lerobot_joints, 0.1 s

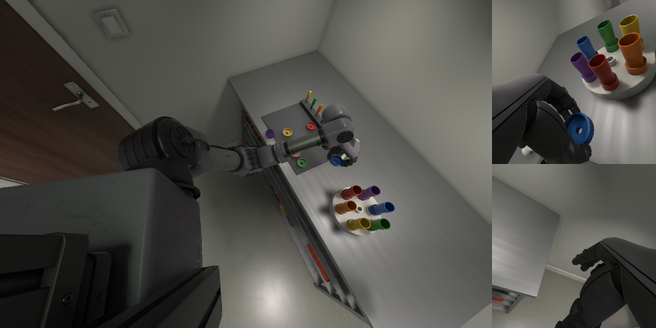R joints -9 120 130 72 -39 61, 486 -386 1226, 0 0 -100, 100 0 0, 96, tips 15 -12 123, 26 105 124, 5 106 125, -16 106 122, -40 102 103. L joints 26 14 95 34 -88 -28, 586 297 985, 0 0 -100, -83 56 0, 42, tips 15 -17 124, 23 -74 125, 5 -74 125, -12 -42 58, -28 -40 52. Torso joints 767. Base. Head 81 66. Camera 169 59 1617, 6 40 -91, 99 -15 0
{"right_j1.pos": -9.2, "right_j2.pos": 120.2, "right_j3.pos": 129.6, "right_j4.pos": 72.3, "right_j5.pos": -39.0, "right_j6.pos": 61.2, "right_grip.pos": 100, "right_thumb_x.pos": 15.0, "right_thumb_y.pos": -12.0, "right_thumb_z.pos": 123.1, "right_index_x.pos": 25.9, "right_index_y.pos": 105.4, "right_index_z.pos": 124.4, "right_middle_x.pos": 5.0, "right_middle_y.pos": 106.3, "right_middle_z.pos": 125.3, "right_ring_x.pos": -16.1, "right_ring_y.pos": 106.2, "right_ring_z.pos": 121.7, "right_little_x.pos": -39.7, "right_little_y.pos": 102.0, "right_little_z.pos": 103.2, "left_j1.pos": 26.4, "left_j2.pos": 14.3, "left_j3.pos": 94.5, "left_j4.pos": 34.0, "left_j5.pos": -88.4, "left_j6.pos": -27.5, "left_grip.pos": 44, "left_thumb_x.pos": 15.4, "left_thumb_y.pos": -17.3, "left_thumb_z.pos": 124.1, "left_index_x.pos": 22.9, "left_index_y.pos": -74.1, "left_index_z.pos": 125.1, "left_middle_x.pos": 5.0, "left_middle_y.pos": -74.2, "left_middle_z.pos": 125.4, "left_ring_x.pos": -11.7, "left_ring_y.pos": -42.2, "left_ring_z.pos": 57.7, "left_little_x.pos": -27.6, "left_little_y.pos": -39.6, "left_little_z.pos": 52.2, "t1.pos": 766.7, "forward.pos": 0.0, "left.pos": 0.0, "turn_left.pos": 0.0, "pan.pos": 81.4, "tilt.pos": 66.0}

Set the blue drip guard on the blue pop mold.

{"right_j1.pos": -9.1, "right_j2.pos": 120.1, "right_j3.pos": 129.5, "right_j4.pos": 72.3, "right_j5.pos": -39.0, "right_j6.pos": 61.1, "right_grip.pos": 100, "right_thumb_x.pos": 15.0, "right_thumb_y.pos": -12.0, "right_thumb_z.pos": 123.1, "right_index_x.pos": 25.9, "right_index_y.pos": 105.4, "right_index_z.pos": 124.4, "right_middle_x.pos": 5.0, "right_middle_y.pos": 106.3, "right_middle_z.pos": 125.3, "right_ring_x.pos": -16.1, "right_ring_y.pos": 106.2, "right_ring_z.pos": 121.8, "right_little_x.pos": -39.7, "right_little_y.pos": 102.0, "right_little_z.pos": 103.2, "left_j1.pos": 31.8, "left_j2.pos": 6.5, "left_j3.pos": 89.5, "left_j4.pos": 26.8, "left_j5.pos": -89.5, "left_j6.pos": -29.3, "left_grip.pos": 28, "left_thumb_x.pos": 15.3, "left_thumb_y.pos": -24.7, "left_thumb_z.pos": 123.2, "left_index_x.pos": 22.9, "left_index_y.pos": -70.9, "left_index_z.pos": 124.6, "left_middle_x.pos": 5.0, "left_middle_y.pos": -70.3, "left_middle_z.pos": 124.6, "left_ring_x.pos": -11.6, "left_ring_y.pos": -42.3, "left_ring_z.pos": 57.7, "left_little_x.pos": -27.2, "left_little_y.pos": -38.9, "left_little_z.pos": 53.1, "t1.pos": 766.8, "forward.pos": 0.0, "left.pos": 0.1, "turn_left.pos": 0.0, "pan.pos": 81.4, "tilt.pos": 66.0}
